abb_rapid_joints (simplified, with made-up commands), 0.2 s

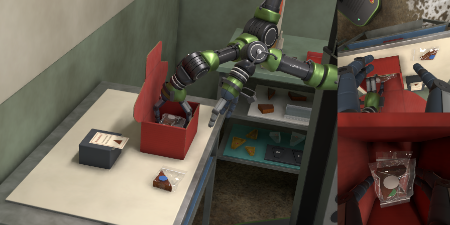R joints -28 14 74 -34 -66 -119, 555 -27 931, -1 1 -100, -91 42 1, 86, tips 0 -52 146, 12 51 146, -12 51 146. L joints -14 -14 121 -29 -73 -117, 457 168 1040, 21 -16 -96, 72 70 5, 86, tips 0 52 146, 12 -51 146, -12 -51 147. Torso joints 820. Base. Camera 1074 1659 1849, -26 -86 -45, -96 26 6
T_ROB_R: MoveAbsJ [-28.3,14.0,73.6,-33.7,-65.6,-118.8], v10, fine, tool0;
T_ROB_R: g_MoveTo 86.2;
T_ROB_R: Set_thumb [0.0,-52.1,145.7];
T_ROB_R: Set_index [11.5,51.1,146.4];
T_ROB_R: Set_middle [-11.5,51.3,146.5];
T_ROB_L: MoveAbsJ [-13.8,-14.0,121.0,-29.4,-72.7,-116.5], v10, fine, tool0;
T_ROB_L: g_MoveTo 86.1;
T_ROB_L: Set_thumb [0.0,52.1,145.5];
T_ROB_L: Set_index [11.5,-51.0,146.4];
T_ROB_L: Set_middle [-11.5,-51.3,146.6];
Set_torso [820.4];
Set_base [0.0,0.0,0.0];

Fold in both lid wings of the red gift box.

T_ROB_R: MoveAbsJ [-28.2,13.8,76.7,-33.0,-67.9,-120.6], v80, fine, tool0;
T_ROB_R: g_MoveTo 85.8;
T_ROB_R: Set_thumb [0.0,-52.4,145.4];
T_ROB_R: Set_index [11.5,51.3,146.5];
T_ROB_R: Set_middle [-11.5,51.0,146.5];
T_ROB_L: MoveAbsJ [-12.8,-11.4,120.2,-27.3,-74.5,-119.2], v60, fine, tool0;
T_ROB_L: g_MoveTo 72.9;
T_ROB_L: Set_thumb [0.0,43.6,145.5];
T_ROB_L: Set_index [11.5,-41.5,146.4];
T_ROB_L: Set_middle [-11.5,-42.8,146.6];
Set_base [0.0,0.1,0.0];
